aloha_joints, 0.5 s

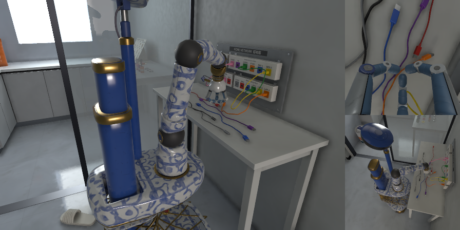R joints -95 -15 -63 115 -8 53 42, 414 187 54, 22 28 -93, 97 -15 19, 13, tips 0 -14 132, 13 7 133, -12 8 133. Torso joints 261. Base. Camera -255 -726 443, 37 84 -39, 91 -41 -1
[-1.663, -0.265, -1.101, 2.002, -0.138, 0.919, 0.726, 0.09, 0.000, -0.014, 0.132, 0.013, 0.007, 0.133, -0.012, 0.008, 0.133, 0.261, 0.000, 0.000, 0.000]

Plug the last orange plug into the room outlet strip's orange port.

[-1.887, -0.431, -1.419, 2.088, -0.080, 0.580, 0.433, 0.09, 0.000, -0.014, 0.132, 0.013, 0.007, 0.133, -0.013, 0.008, 0.133, 0.262, 0.000, 0.000, 0.000]
